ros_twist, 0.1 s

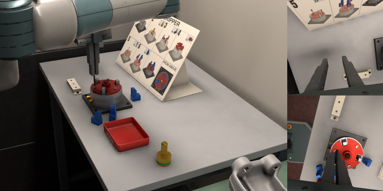R 476 158 140, 0 0 -100, 100 -6 0, 4. L 629 379 147, 0 0 -100, -27 -96 0, 39. Base. Camera -148 -961 735, 53 70 -48, 80 -60 1

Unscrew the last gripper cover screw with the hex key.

right_twist: {linear: {x: 0.001, y: 0.001, z: 0.050}, angular: {x: -0.04, y: 0.03, z: -0.15}}
right_gripper: {position: 0.000}
left_twist: {linear: {x: 0.000, y: 0.000, z: 0.000}, angular: {x: 0.00, y: 0.00, z: 0.00}}
left_gripper: {position: 0.039}
cmd_vel: {linear: {x: 0.000, y: 0.000}, angular: {z: 0.00}}
